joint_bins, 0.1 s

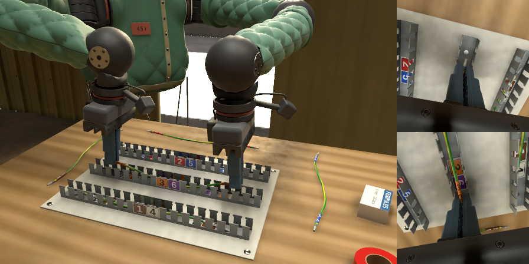R joints 112 57 -119 109 -82 80 8, 732 -353 845, -5 -5 -100, 65 -76 0, 3. L joints 90 1 -92 59 86 -89 -81, 926 -190 843, 5 5 -100, 65 -76 0, 3. Torso joints 522. Camera 1369 -533 1177, -79 47 -40, 51 86 1

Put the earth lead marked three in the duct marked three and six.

128 128 128 128 128 128 128 0 128 128 128 128 128 128 128 0 128
